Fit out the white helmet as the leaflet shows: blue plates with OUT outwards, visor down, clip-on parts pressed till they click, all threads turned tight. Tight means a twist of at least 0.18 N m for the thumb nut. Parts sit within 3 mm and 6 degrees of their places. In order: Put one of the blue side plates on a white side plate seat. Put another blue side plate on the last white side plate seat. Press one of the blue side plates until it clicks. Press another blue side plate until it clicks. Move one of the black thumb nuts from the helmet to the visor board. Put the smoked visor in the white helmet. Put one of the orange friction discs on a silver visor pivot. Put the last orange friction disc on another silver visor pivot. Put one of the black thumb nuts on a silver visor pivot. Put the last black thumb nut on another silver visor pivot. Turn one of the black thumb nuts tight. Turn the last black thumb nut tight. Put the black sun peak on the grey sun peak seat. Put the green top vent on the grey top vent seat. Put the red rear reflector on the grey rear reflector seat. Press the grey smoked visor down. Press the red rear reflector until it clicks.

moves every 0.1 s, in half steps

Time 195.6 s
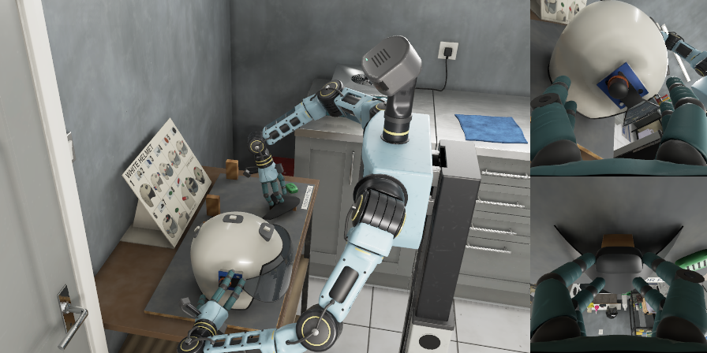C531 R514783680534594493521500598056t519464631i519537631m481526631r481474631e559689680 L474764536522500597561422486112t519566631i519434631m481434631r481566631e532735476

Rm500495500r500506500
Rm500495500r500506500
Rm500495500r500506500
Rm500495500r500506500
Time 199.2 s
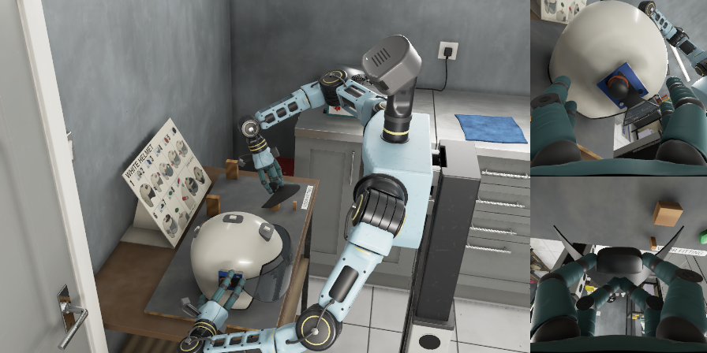C531 R511756658541590486512510599050t519468630i519534631m481506631r481497631e559680681 L474764536522500597561422486112t519566631i519434631m481434631r481566631e532735477

R492398376483482494500
R495398373484480498500
R496400371485482501500
R499402370488482504500
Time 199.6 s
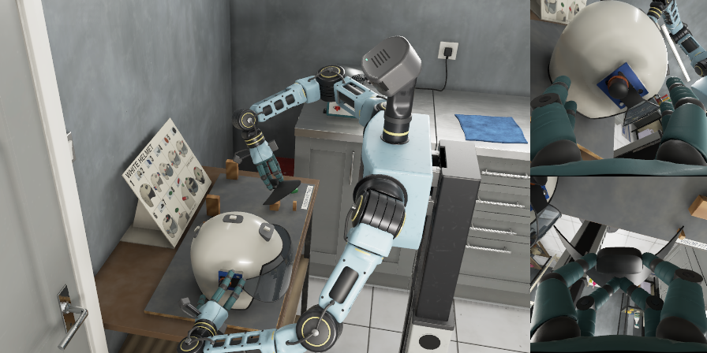C531 R510740638544589484502517598050t519468630i519534631m481506631r481497631e555675678 L474764536522500597561422486112t519566631i519434631m481434631r481566631e533736476

R499406368489484507500e460460470
R499412363493486512500e459462468
R498418359496492516500e453456459
R500430355501498520500
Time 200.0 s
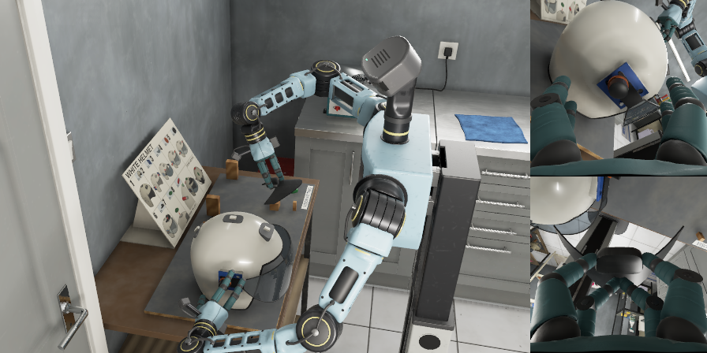C531 R510727617539591484493520598050t519468630i519534631m481506631r481497631e549669674 L474764536522500597561422486112t519566631i519434631m481434631r481566631e533736476

R501442351507506522500
R502462349512514526500
R503478348517522530500
R505498353520530533500e441448410
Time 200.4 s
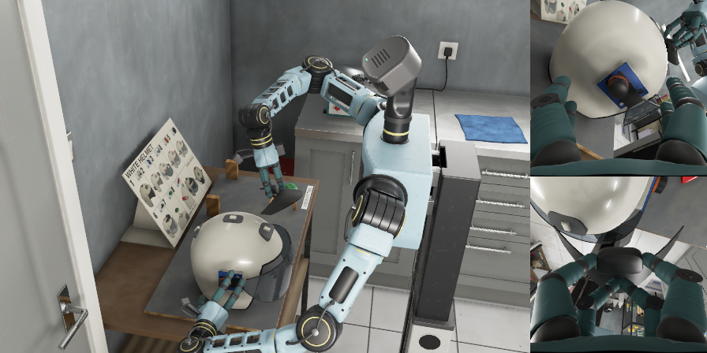C531 R509721594524596490498511599050t519468630i519534631m481506631r481497631e540662664 L474764536522500597561422486112t519566631i519434631m481434631r481566631e533736476

R507510360522534534500
R509520378520536533500
R508524396515534529500
R507522424510528525500
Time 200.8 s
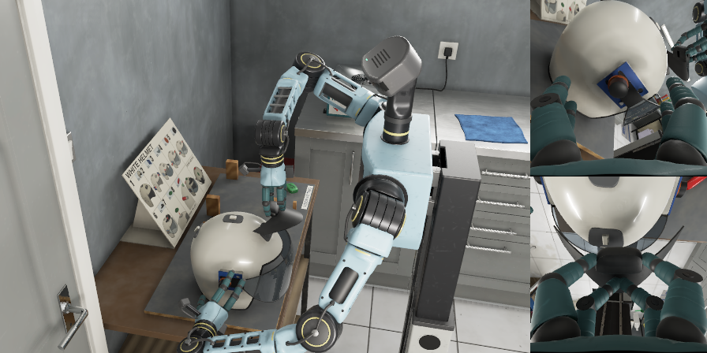C531 R510724575507600498516501599050t519468630i519534631m481506631r481497631e532654648 L474764535522500597561422486112t519566631i519434631m481434631r481566631e532735476

R507518447506520517500
R505510470502512511500
R505506487
hold
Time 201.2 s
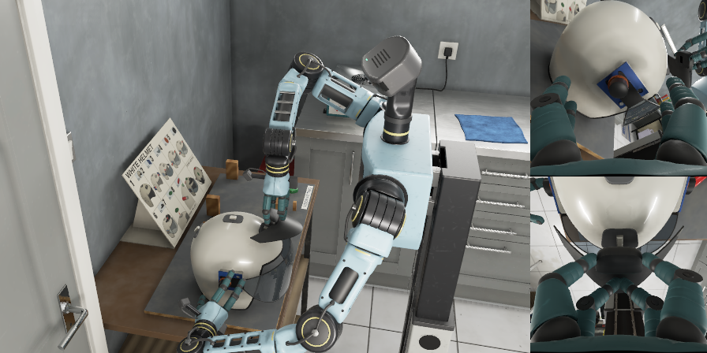C531 R510726569500600500522500597050t519468630i519534631m481506631r481497631e530652641 L474764536522500597561422486112t519566631i519434631m481434631r481566631e532735476

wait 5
R503498503
hold
hold
hold
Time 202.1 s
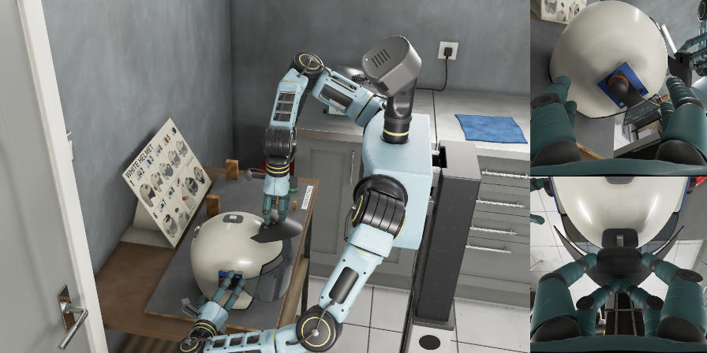C531 R510726570500600500522500597050t519468630i519534631m481506631r481497631e530652641 L474764536522500597561422486112t519566631i519434631m481434631r481566631e532735476

R501504503
R499508504502498501500
R497518503503498499500
R496524505
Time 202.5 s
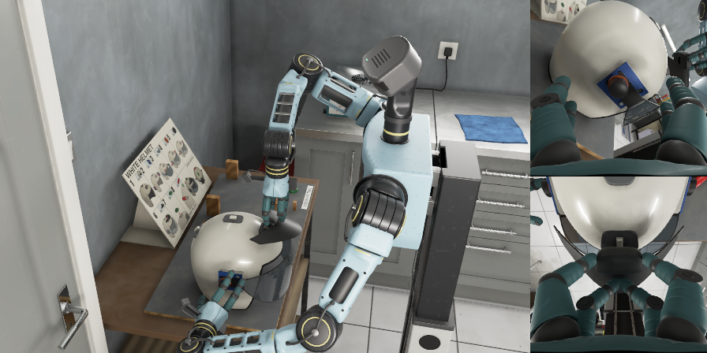C531 R509727570500600501522499598050t519468630i519534631m481506631r481497631e530653641 L474764536522500597561422486112t519566631i519434631m481434631r481566631e532735476

R496528505503498499500
R496528505
R496524505501498498500
R499518504
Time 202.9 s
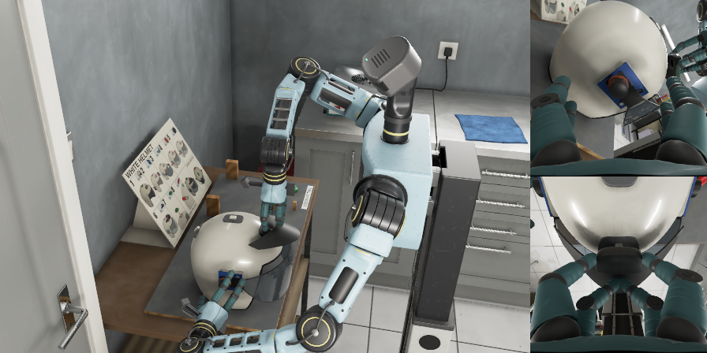C531 R508732570501600502521498598050t519468630i519534631m481506631r481497631e528655640 L473764536522500597561422486112t519566631i519434631m481434631r481566631e532735476

R499510504
R501504503
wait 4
R502500501
R502504501
